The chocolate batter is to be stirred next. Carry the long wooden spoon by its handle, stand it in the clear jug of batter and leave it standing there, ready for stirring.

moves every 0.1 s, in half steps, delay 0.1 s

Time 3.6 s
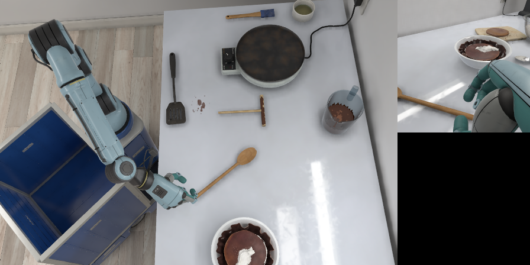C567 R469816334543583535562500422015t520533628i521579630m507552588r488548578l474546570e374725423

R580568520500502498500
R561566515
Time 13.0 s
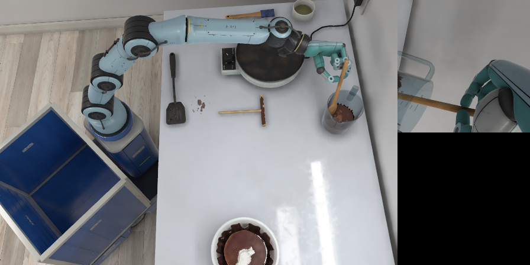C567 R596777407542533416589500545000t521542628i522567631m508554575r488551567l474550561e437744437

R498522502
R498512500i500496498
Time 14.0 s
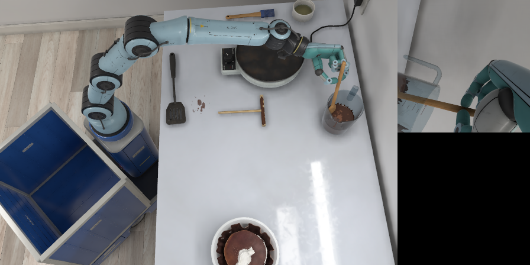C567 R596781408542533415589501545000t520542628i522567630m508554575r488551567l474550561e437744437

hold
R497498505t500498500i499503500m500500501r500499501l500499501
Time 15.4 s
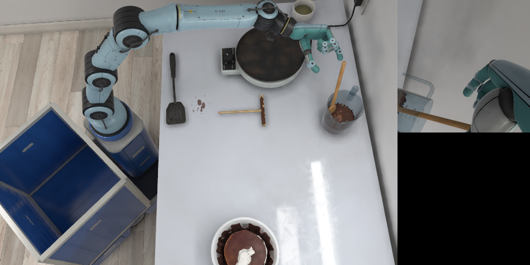C567 R586775426542532415589501545051t519508647i518602649m508552588r488548579l474546571e429740443

R480472538t501489500i500511500
R492490513500500500500t501489500i500510500
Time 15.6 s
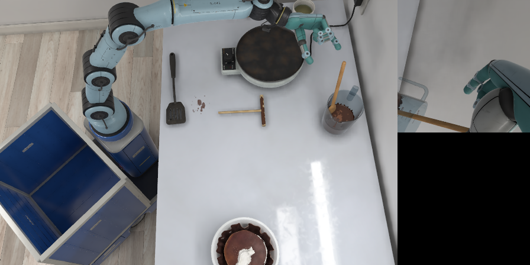C567 R583771432542532415589501545062t520501648i518609650m508552588r488548579l474547571e426738445

Rt498489499i500510499
R500498500t498492499i500509499
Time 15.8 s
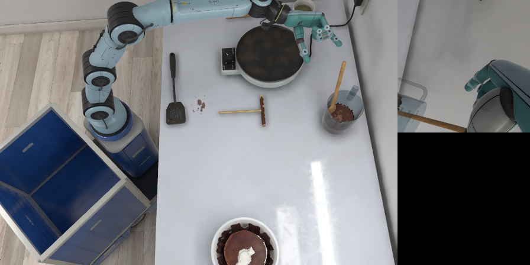C567 R582771433542532415589501545074t520493648i518617649m508552588r488548579l474547571e425738446

hold
hold
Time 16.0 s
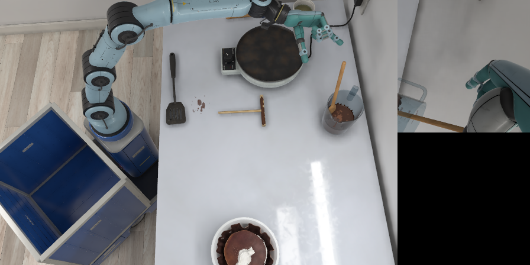C567 R582771433542532415589501545082t518488647i518623648m508552588r488548579l474547571e425738446

hold
hold
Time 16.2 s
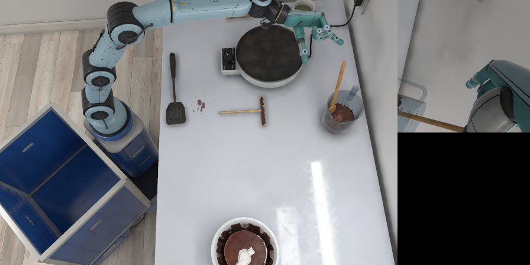C567 R583771433542532415589501545082t518487647i518623648m508552588r488548579l474547571e425738446

hold
hold
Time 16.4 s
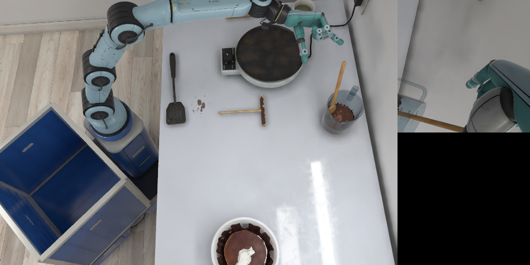C567 R583771433542532415589501545082t518487647i518623648m508552588r488548579l474547571e425738446

hold
hold
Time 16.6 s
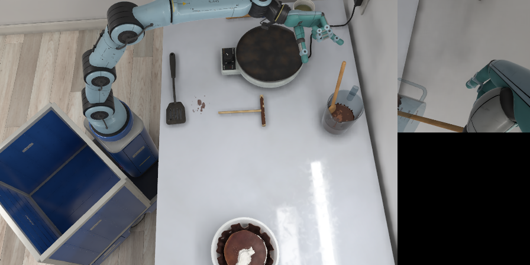C567 R583771433542532415589501545082t518487647i518623648m508552588r488548579l474547571e425738446

hold
hold
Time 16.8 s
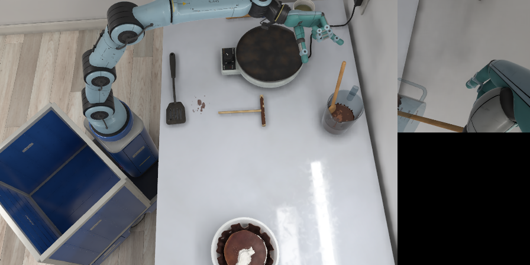C567 R583771433542532415589501545082t518487647i518623648m508552588r488548579l474547571e425738446

hold
hold
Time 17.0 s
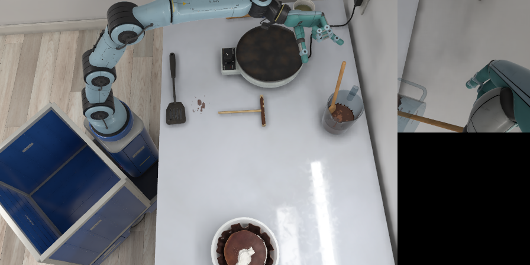C567 R583771433542532415589501545082t518487647i518623648m508552588r488548579l474547571e425738446

hold
hold
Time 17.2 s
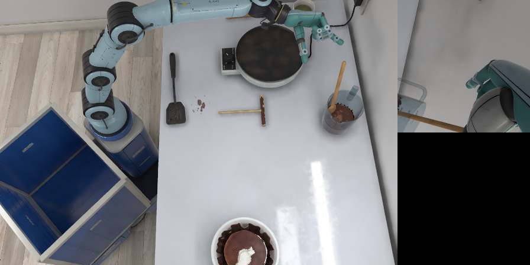C567 R583771433542532415589501545082t518487647i518623648m508552588r488548579l474547571e425738446

hold
hold
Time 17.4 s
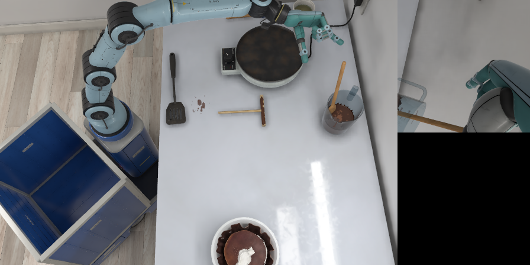C567 R583771433542532415589501545082t518487647i518623648m508552588r488548579l474547571e425738446

done
